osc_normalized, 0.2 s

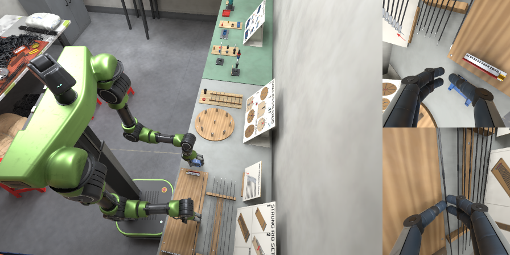R 455 -224 866, 49 -7 -87, 86 -12 50, 0, tips 0 -8 146, 12 9 147, -12 9 147. L 470 107 896, 54 -8 -84, -83 -20 -52, 8, tips 0 13 145, 12 -12 146, -12 -12 146. Base. Camera 474 -470 2178, -4 55 -83, 100 2 -3

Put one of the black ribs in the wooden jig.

[-0.094, 0.030, -0.029, 0.000, -0.001, 0.031, 1.00, 0.000, 0.000, 0.000, 0.000, 0.000, 0.000, 0.000, 0.000, 0.000, -0.002, 0.000, 0.001, 0.000, 0.000, 0.000, 0.86, 0.000, 0.000, 0.000, 0.000, 0.000, 0.000, 0.000, 0.000, 0.000, 0.000, 0.000, 0.000]
